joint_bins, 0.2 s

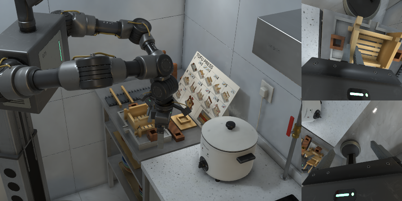R joints 111 13 -119 74 -73 26 150, 616 -177 373, 0 0 -100, 0 -100 0, 110. L joints 76 34 -105 86 -67 5 -3, 478 244 115, -21 -16 -96, -58 81 -1, 11. Torso joints 922. Base. Camera 791 -1318 1316, -16 81 -56, 98 19 0

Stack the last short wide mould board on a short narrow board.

128 128 128 128 128 128 128 255 126 127 127 126 130 127 126 0 128 128 128 128
